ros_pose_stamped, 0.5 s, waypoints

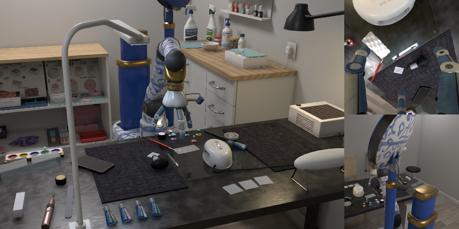R 532 -148 869, 8 -4 -100, 31 -95 6, 142, tips 0 -82 147, 71 41 146, -71 41 146. Base. Camera 1664 -792 1418, -82 46 -35, 49 87 0
pose: {position: {x: 0.5323, y: -0.1480, z: 0.8692}, orientation: {x: 0.986, y: 0.159, z: 0.037, w: 0.025}}
gripper: {position: 0.1421}
thumb: {thumb_x: 0.0000, thumb_y: -0.0816, thumb_z: 0.1470}
index: {index_x: 0.0714, index_y: 0.0409, index_z: 0.1464}
middle: {middle_x: -0.0714, middle_y: 0.0411, middle_z: 0.1462}
base: {forward: 0.0000, left: 0.0000, turn_left: 0.000}

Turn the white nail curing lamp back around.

pose: {position: {x: 0.6007, y: -0.0294, z: 0.8562}, orientation: {x: 0.990, y: -0.144, z: 0.004, w: 0.000}}
index: {index_x: 0.0710, index_y: 0.0407, index_z: 0.1462}
middle: {middle_x: -0.0708, middle_y: 0.0410, middle_z: 0.1460}
